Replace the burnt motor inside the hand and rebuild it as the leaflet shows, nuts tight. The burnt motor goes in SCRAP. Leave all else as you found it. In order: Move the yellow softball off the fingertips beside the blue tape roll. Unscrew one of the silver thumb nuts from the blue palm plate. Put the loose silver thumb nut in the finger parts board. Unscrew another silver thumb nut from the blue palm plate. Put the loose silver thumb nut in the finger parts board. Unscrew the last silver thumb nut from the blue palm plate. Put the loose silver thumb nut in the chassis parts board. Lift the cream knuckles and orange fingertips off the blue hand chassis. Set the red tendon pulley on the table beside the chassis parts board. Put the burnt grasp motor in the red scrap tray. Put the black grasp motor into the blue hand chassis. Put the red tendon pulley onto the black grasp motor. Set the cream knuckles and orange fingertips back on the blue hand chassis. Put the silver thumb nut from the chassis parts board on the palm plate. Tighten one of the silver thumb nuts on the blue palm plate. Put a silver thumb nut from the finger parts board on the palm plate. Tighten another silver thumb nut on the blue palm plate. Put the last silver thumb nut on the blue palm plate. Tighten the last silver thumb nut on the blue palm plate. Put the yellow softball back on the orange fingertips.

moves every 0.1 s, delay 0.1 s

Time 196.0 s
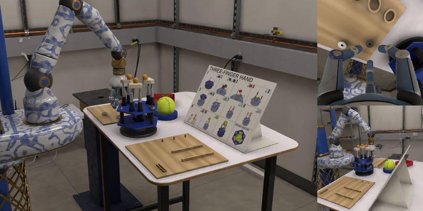C518 R449648689496600495543497410044t500470647i526515647m474515647e409526656

hold
hold
R500510500
R500520500e511508505
R500519500
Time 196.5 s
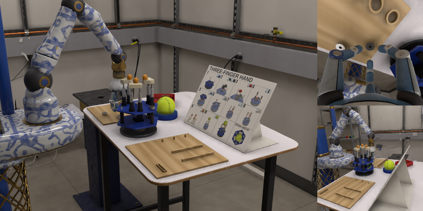C518 R449651689497600495543497410044t500470647i526515647m474515647e411528657

R500513499
R499510499
R500509500
hold
R500501500
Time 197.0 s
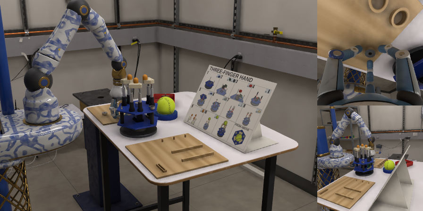C518 R449658689497600495543497410044t500470647i526515647m474515647e414531659

hold
hold
Rt500503500i497498500m504498500
Rt500509500i492495500m508495500
Rt500512500i489494500m512494500
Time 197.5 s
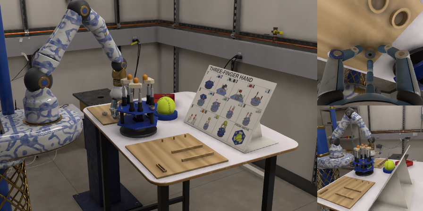C518 R449658689497600496543497410037t500474647i524514647m477513647e414531659

Rt500507499i494497499m505497499
Rt500505498i494496497m507496497
Rt500507497i491495496m510494495
R500498500t500507497i491494496m511494495
R501486500i491495496
